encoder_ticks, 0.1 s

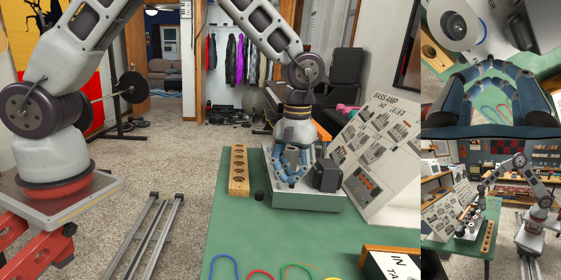R joints 64 36 98 1 45 34, 552 -527 103, 2 -2 -100, -16 -99 2, 2, tips 18 -8 147, 18 10 147, -18 8 146, -18 -5 146. Torso joints 385. Camera -29 -609 391, 83 44 -34, 47 -88 1
2775,2457,3160,2058,2556,2439,2,18,-8,147,18,10,147,-18,8,146,-18,-5,146,385

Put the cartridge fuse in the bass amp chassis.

2775,2457,3161,2058,2556,2440,0,18,-3,146,18,4,145,-18,5,145,-18,-2,145,385
